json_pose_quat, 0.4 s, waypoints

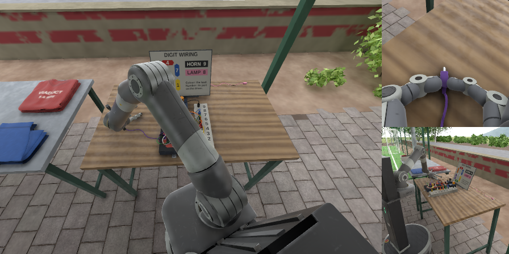R 768 266 814, 71 5 -70, 17 -98 10, 7, tips 0 -18 157, 30 126 155, 0 12 159, -30 125 156. Base. Head -26 53. Camera 8 125 1558, 54 -26 -80, -44 -90 0
{"arm": {"position": [0.768, 0.266, 0.814], "rotation": [0.014, 0.917, 0.101, 0.385], "gripper": 0.007, "thumb": [0.000, -0.018, 0.157], "index": [0.030, 0.126, 0.155], "middle": [0.000, 0.012, 0.159], "ring": [-0.030, 0.125, 0.156]}, "base": [0.000, 0.000, 0.000], "head": [-0.450, 0.921]}

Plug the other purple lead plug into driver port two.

{"arm": {"position": [0.728, 0.236, 0.914], "rotation": [-0.177, 0.898, 0.201, 0.348], "gripper": 0.000, "thumb": [0.000, 0.004, 0.142], "middle": [0.000, -0.022, 0.132], "ring": [-0.030, 0.126, 0.156]}}
